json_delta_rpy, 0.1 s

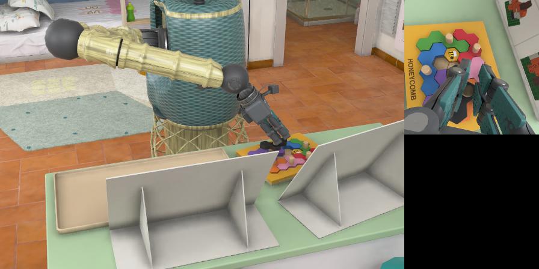R 620 165 108, 7 60 -79, 99 -11 1, 15. Camera 1956 -236 853, -87 11 -47, 13 99 -2

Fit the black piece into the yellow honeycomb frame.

{"arm": {"position": {"x": -4.0, "y": 5.6, "z": -0.7}, "rotation": {"roll": -0.1, "pitch": 0.0, "yaw": 4.2}, "grip": 0.13}}
